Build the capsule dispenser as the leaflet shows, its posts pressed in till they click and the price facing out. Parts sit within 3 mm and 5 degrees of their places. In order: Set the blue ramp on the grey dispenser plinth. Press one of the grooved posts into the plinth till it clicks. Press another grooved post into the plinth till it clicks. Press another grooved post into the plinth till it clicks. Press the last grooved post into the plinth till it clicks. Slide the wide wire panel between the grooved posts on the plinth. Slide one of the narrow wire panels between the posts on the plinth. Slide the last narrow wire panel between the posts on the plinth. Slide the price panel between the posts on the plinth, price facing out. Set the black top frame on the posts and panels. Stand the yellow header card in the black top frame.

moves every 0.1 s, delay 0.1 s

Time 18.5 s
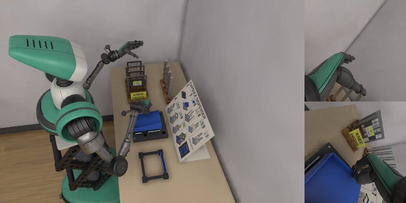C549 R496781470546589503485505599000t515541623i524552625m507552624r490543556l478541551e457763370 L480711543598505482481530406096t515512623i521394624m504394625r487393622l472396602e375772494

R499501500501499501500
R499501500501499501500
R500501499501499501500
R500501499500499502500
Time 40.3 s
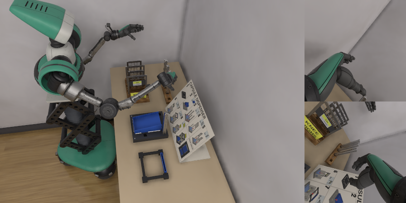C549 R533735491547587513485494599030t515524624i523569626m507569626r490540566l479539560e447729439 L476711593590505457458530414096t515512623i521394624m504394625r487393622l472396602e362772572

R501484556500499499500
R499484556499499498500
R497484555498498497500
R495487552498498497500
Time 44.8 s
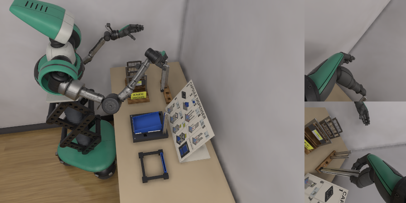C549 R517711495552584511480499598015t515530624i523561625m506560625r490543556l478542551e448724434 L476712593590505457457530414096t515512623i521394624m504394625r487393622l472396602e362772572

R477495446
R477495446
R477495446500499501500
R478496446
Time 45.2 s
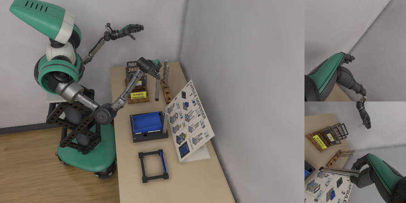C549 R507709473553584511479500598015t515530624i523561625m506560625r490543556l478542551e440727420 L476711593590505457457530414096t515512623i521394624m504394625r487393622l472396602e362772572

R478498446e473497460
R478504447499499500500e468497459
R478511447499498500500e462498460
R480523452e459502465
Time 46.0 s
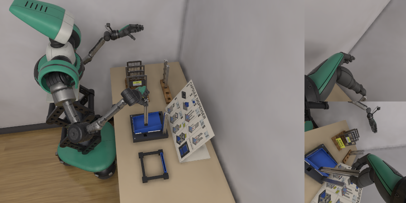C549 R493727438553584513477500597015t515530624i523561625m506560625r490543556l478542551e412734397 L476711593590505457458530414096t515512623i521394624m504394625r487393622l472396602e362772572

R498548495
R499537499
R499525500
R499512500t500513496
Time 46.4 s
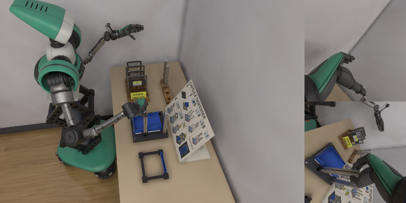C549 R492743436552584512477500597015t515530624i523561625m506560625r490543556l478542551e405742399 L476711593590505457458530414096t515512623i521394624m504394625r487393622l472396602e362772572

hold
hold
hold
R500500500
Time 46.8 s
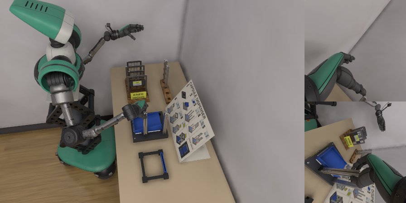C549 R492744436552584512477500597015t515531624i523561625m506561625r490543556l478542551e405742399 L476711593590505457458530414096t515512623i521394624m504394625r487393622l472396602e362772572

R500501500500501500500
hold
R500501501500501500500
R500501501500501500500
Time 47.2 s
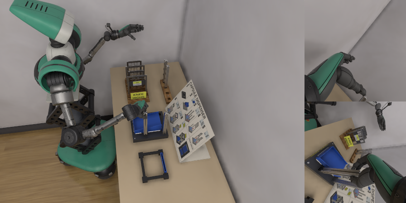C549 R492745436552584511478500598015t515531624i523561625m506561625r490543556l478542551e404742399 L476711593590505457458530414096t515512623i521394624m504394625r487393622l472396602e362772572

R499502501500501500500
R499502500500501500500
R500504500
R500505500
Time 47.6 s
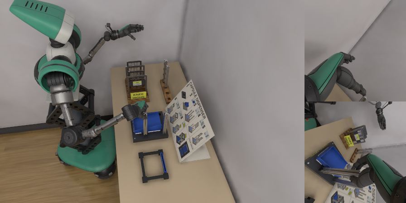C549 R492746436553584511480500598015t514531624i523561625m506561625r490543556l478542551e404743399 L476711593590505457458530414096t515512623i521394624m504394625r487393622l472396602e362772572

R500506500
R500499500
hold
hold
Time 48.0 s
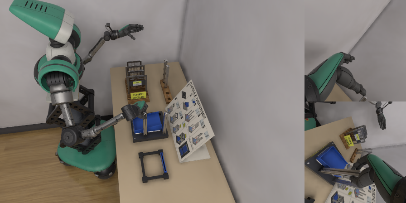C549 R492746436552584511480500598015t514531624i523560625m506561625r490543556l478542551e404743399 L476712593590505457458530414096t515512623i521394624m504394625r487393622l472396602e362772572

hold
hold
hold
R500497500
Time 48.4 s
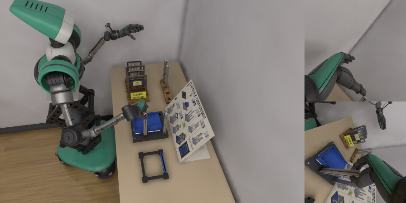C549 R492746436552584511480500598015t514531624i523560625m506561625r490543556l478542551e404743399 L476711593590505457458530414096t515512623i521394624m504394625r487393622l472396602e362772572

R500494500
hold
hold
hold
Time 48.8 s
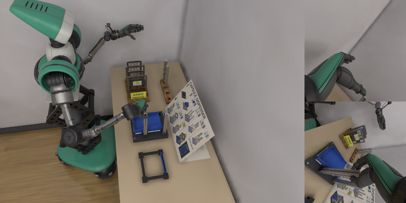C549 R492744436552585511480500598015t514531624i523561625m506561625r490543556l478542551e404742399 L476711593590505457458530414096t515512623i521394624m504394625r487393622l472396602e362772572

hold
R500499500
hold
hold
R500499501
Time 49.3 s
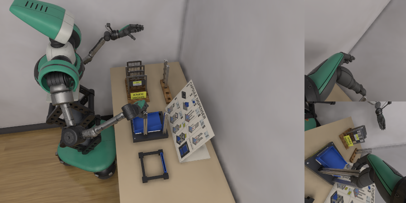C549 R492744436552585511480500598015t514531624i523561625m506561625r490543556l478542551e404742399 L476711593590505457458530414096t515512623i521394624m504394625r487393622l472396602e362772572

R500499502500501500500t502512497
R500499502
R500500503500501500500
R500500503500502500500
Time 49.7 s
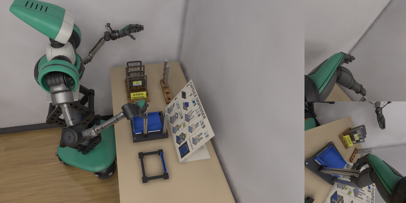C549 R492744437552585510481500598015t515530624i523561625m506561625r490543556l478542551e404743399 L476711593590505457458530414096t515512623i521394624m504394625r487393622l472396602e362772572

R500500503
R500501502
R500503501
R500504500
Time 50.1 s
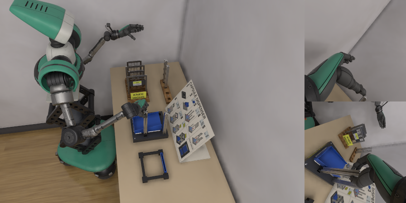C549 R493745438553585509482500598015t515530624i523561625m506561625r490543556l478542551e404743400 L476711593590505457458530414096t515512623i521394624m504394625r487393622l472396602e362772572

R500505500
R500505500
R500499500
hold
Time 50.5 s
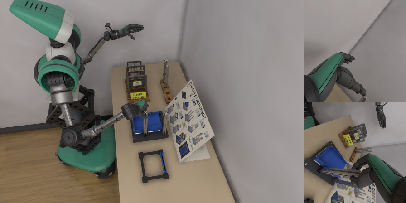C549 R492746438553584509482500598015t515530624i523560625m506561625r490543556l478542551e404743400 L476711594590505457458530414096t515512623i521394624m504394625r487393622l472396602e362772572

hold
hold
hold
hold
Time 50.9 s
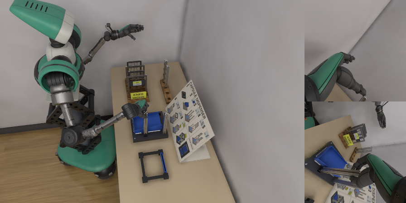C549 R493746438553585509482500598015t515530624i523561625m506561625r490543556l478542551e404743400 L476711593590505457458530414096t515512623i521394624m504394625r487393622l472396602e362772572

R500497500
R500494500
hold
hold
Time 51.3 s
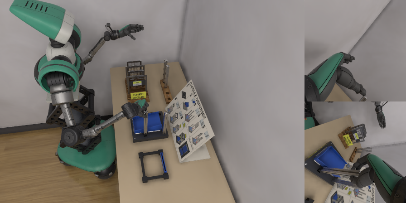C549 R493744438553585509482500598015t515530624i523561625m506561625r490543556l478542551e404743399 L476711593590505457458530414096t515512623i521394624m504394625r487393622l472396602e362772572

hold
hold
hold
hold
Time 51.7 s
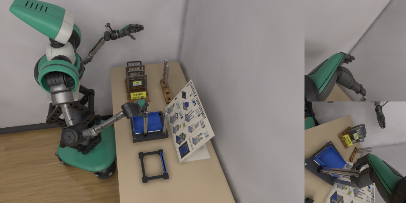C549 R493744438553585509482500598015t515530624i523561625m506561625r490543556l478542551e404743399 L476711593590505457458530414096t515512623i521394624m504394625r487393622l472396602e362772572

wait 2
R500499499
R500500498
R499500498
R499500498500499500500
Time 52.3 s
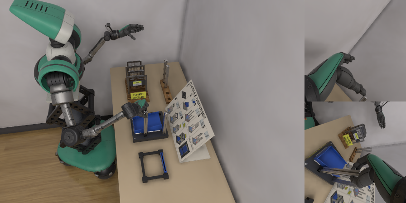C549 R493744437553585509482500598015t515530624i523561625m506561625r490543556l478542551e404743399 L476711593590505457458530414096t515512623i521394624m504394625r487393622l472396602e362772572

hold
R500501499
R500503499
R500505499
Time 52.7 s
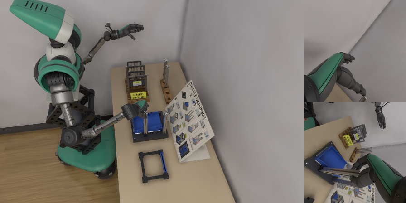C549 R493745437552585510481500598015t515530624i523561625m506561625r490543556l478542551e404743399 L476711593590505457458530414096t515512623i521394624m504394625r487393622l472396602e362772572

R500505500
R499505500
R499505500
R500503500
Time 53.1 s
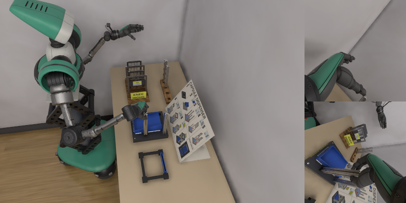C549 R492748437553585510481500598015t515530624i523561625m506561625r490543556l478542551e403744400 L476711593590505457458530414096t515512623i521394624m504394625r487393622l472396602e362772572

R500501501
hold
hold
hold
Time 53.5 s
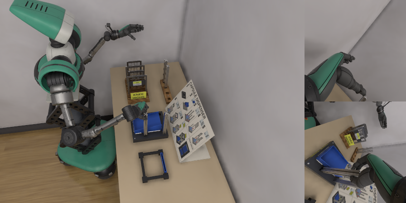C549 R493748437553585510481500598015t515530624i523561625m506561625r490543556l478542551e403744400 L476711593590505457458530414096t515512623i521394624m504394625r487393622l472396602e362772572

R499502500500501500500
R499505501500503500500
R499509501
R499512501500502500500
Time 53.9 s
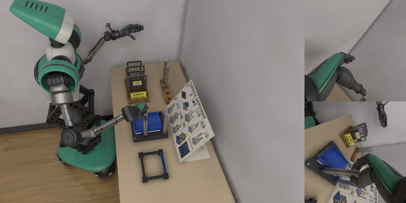C549 R492750437553585509484500599015t515530624i523561625m506561625r490543556l478542551e402745400 L476711593590505457458530414096t515512623i521394624m504394625r487393622l472396602e362772572

R500513501
R500513500
R500516500
R501517499
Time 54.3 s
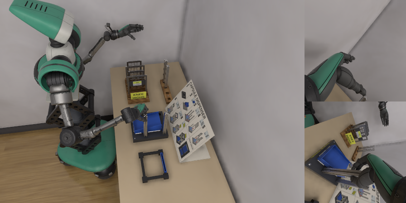C549 R492754437553584508485500599015t513531624i523560625m506561625r490543556l478542551e400747401 L476711594590505457458530414096t515512623i521394624m504394625r487393622l472396602e362772572

R501515499
R501514500
R500513500t504513496
R501515500t503512497m500494498
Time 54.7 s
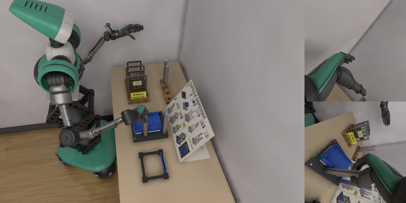C549 R492756437554584508485500599015t513530624i523560625m506560625r490543556l478542551e399748402 L476711594590505457458530414096t515512623i521394624m504394625r487393622l472396602e362772572

R501515500
hold
hold
R501510499
R501505499
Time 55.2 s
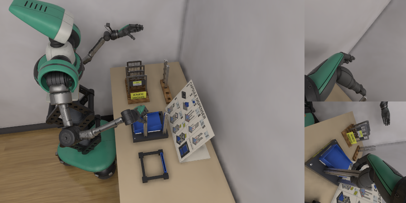C549 R492756437554584508485500599015t513530624i523560625m506560625r490543555l478542551e399748402 L476711594590505457458530414096t515512623i521394624m504394625r487393622l472396602e362772572

R501501500
R501497500
R500497500
hold
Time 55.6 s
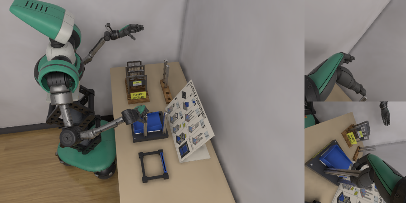C549 R492756437553585508485500599015t514530624i523560625m506560625r490543556l478542551e399747401 L476711593590505457458530414096t515512623i521394624m504394625r487393622l472396602e362772572

hold
R500499500t501506499i500497500m500497499
Rt500501500i500501500m500499500
Rt500499500m500501500
R500498500t500499500i500502500m500502500
R500496500t500498500i500502500m500502500
R500493500t500497500i500503500m500503500
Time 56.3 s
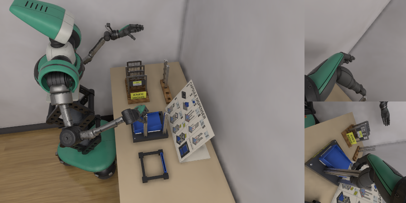C549 R492755437553585508485500599020t514528625i524562625m507563626r490543556l478542551e400747401 L476711593590505457458530414096t515512623i521394624m504394625r487393622l472396602e362772572

R500490500t500495500i500506500m500507500r500500503l500498502
R500487500t501497500r500499504l501497503
R499482500i500504500r500498507l501498505
R499478500
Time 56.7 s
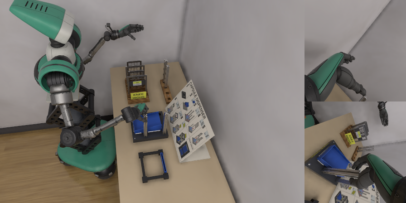C549 R492750437553585508485500599030t515524625i524568625m507569626r490541560l479539555e401745400 L476711593590505457458530414096t515512623i521394624m504394625r487393622l472396602e362772572

R500477500r500500503l500500503
R500479500r500500502
R500483500r500500502l500500502
R500488500
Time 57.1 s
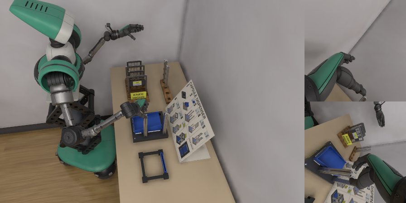C549 R492741437553585508485500599030t515524625i524569625m507569626r490541564l478539558e405742399 L476711593590505457458530414096t515512623i521394624m504394625r487393622l472396602e362772572

R500494500r500500502l500500502
Rr500499501
hold
hold
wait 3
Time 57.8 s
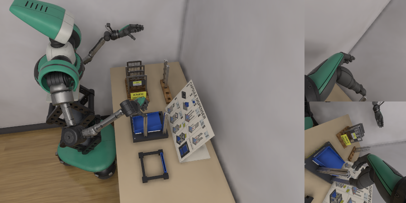C549 R492740437553585508485500599030t515524625i524569625m507569626r490540566l478539560e405741399 L476711593590505457458530414096t515512623i521394624m504394625r487393622l472396602e362772572

R500500500
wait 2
R504499510
R508498523
R513496537
R515495546
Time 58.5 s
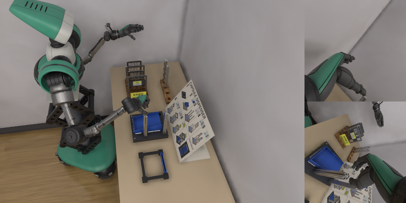C549 R495739445553585508485500599030t515524625i524569625m507569626r490540566l478539560e410740400 L476711593590505457458530414096t515512623i521394624m504394625r487393622l472396602e362772572

R517495551
R518495553501499500500e533501523
R518494554e534502529
R518494554
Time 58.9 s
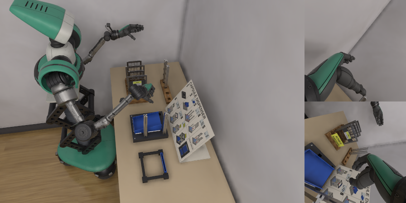C549 R503737467552585508484500599030t515524625i524569625m507569626r490540566l478539560e423740408 L476711593590505457458530414096t515512623i521394624m504394625r487393622l472396602e362773572

R518494554
R518495554
R518495554
R518495554501499500500
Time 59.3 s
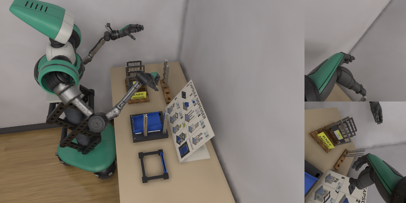C549 R510735489552585508484500599030t515524625i524569625m507569626r490540566l478539560e435738422 L476711593590505457458530414096t515512623i521394624m504394625r487393622l472396602e362772572

R518495554
R518494554
R518494555
R518495555
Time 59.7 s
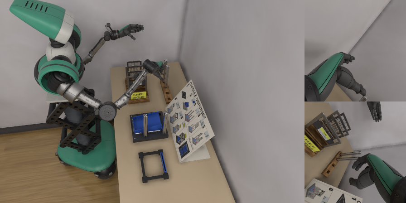C549 R518733511552585509483500599030t515524625i524569625m507569626r490540566l478539560e445733439 L476711593590505457458530414096t515512623i521394624m504394625r487393622l472396602e362772572

R518495554
R518495554501499500500
R518495553
R516497551
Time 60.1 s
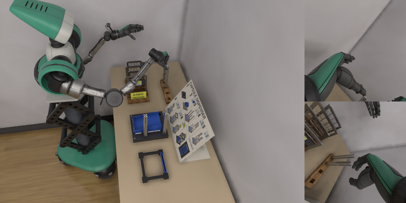C549 R525731533551585510482500598030t515524625i524569625m507569626r490540566l478539560e450724457 L476711593590505457458530414096t515512623i521394624m504394625r487393622l472396602e362772572

R513506541
R509516529
R505523515501500500500
R502522505
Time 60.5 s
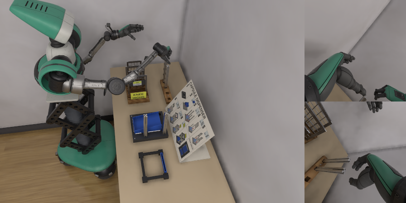C549 R529736546551585510482499598030t515524625i524569625m507569626r490540566l478539560e451720468 L476712594590505457458530414096t515512623i521394624m504394625r487393622l472396602e362772572

R500515500
hold
hold
hold
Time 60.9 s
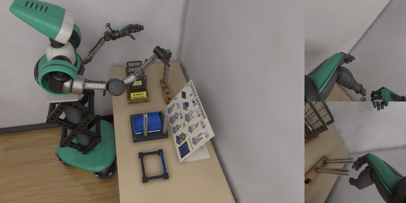C549 R529740546551585510482499598030t515524625i524569625m507569626r490540566l478539560e450722468 L476711593590505457458530414096t515512623i521394624m504394625r487393622l472396602e362772572

R500508499500500499500
R500517499
R500523499
R500522500t500504500i500498500m500496500
R500520500t500506500i500496500m500494500
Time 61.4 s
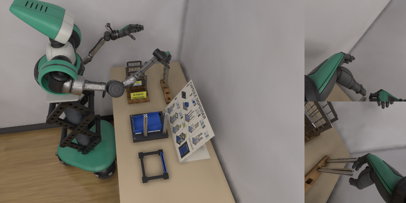C549 R529747545552585510482499598030t515524625i524569625m507569626r490540566l478539560e449726467 L476711593590505457458530414096t515512623i521394624m504394625r487393622l472396602e362772572

R499516500i500496500m500494500
R499509500t500505500i500496500m500494500
R500503500t500505500i500496500m500494500
R500500500t500500499i500496500m500499499
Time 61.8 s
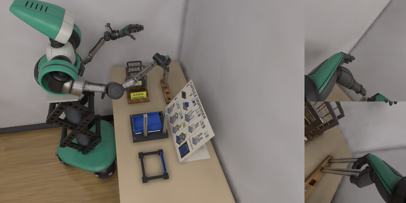C549 R529752545552585510482499598018t515530625i524564625m507562626r490540566l478539560e448728467 L476711593590505457458530414096t515512623i521394624m504394625r487393622l472396602e362772572

Rt500500499i500495500
Rt500506499i500499500m499496499
Rt501512498i499498499m499493499r500501498l501500498
Rt502516496i499497498m499492498r500500497
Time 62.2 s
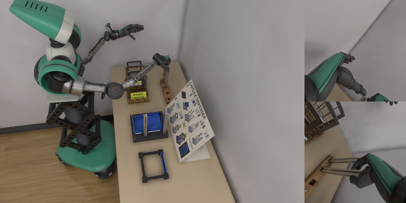C549 R529753546552585510482499598017t515530625i524562626m506561626r490540566l478539560e448728467 L476711593590505457458530414096t515512623i521394624m504394625r487393622l472396602e362772572

Rt502515496i499495498m500492497r500500497l501501497
Rm500491496r500500497
R500500500t501514496r500500497l501500497
R500499500r500500497l500500498
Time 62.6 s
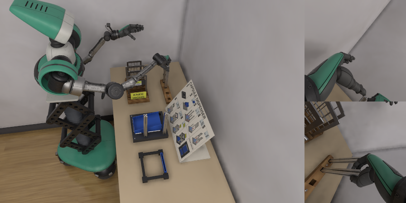C549 R529753545552585510482499598015t515531625i523562625m506561626r490540562l479540556e448728467 L476711593590505457458530414096t515512623i521394624m504394625r487393622l472396602e362772572

R500491500
R500482500r500500497l500500498
R500473500
R499471497r500501498l500501498
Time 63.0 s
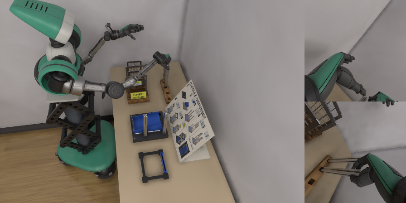C549 R530747545552585510482499598015t515531625i523562625m506561626r491540558l479540553e449726467 L476712593590505457458530414096t515512623i521394624m504394625r487393622l472396602e362772572

R496476487
R494484474
R492492460500499500500t500514496r499501499l500501499
R491495451
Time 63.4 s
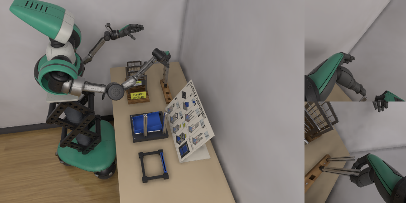C549 R527739536552585511482499598015t516531625i523562625m506561626r490541557l478541552e449727459 L476712594590505457458530414096t515512623i521394624m504394625r487393622l472396602e362772572

R490498446499499500500
R489498445499499500500r500501499
R488498445500498500500
R488497444
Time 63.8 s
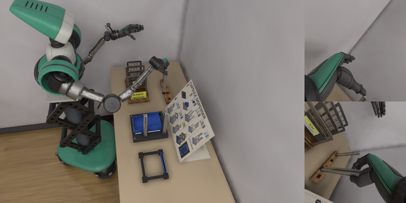C549 R523739514553584511480499598015t516531625i523562625m506561626r490542556l478541551e445734442 L476711593590505457457530414096t515512623i521394624m504394625r487393622l472396602e362772572

R489498444
R489498445499499501500
R489498446
R490498449500499500500
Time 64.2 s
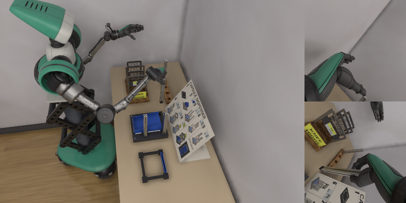C549 R518738492552584512479500598015t516531625i523562625m506561626r490542556l478541551e439736427 L476711593590505457457530414096t515512623i521394624m504394625r487393622l472396602e362772572

R492505459500499500500
R494513470
R497518484
R499517493
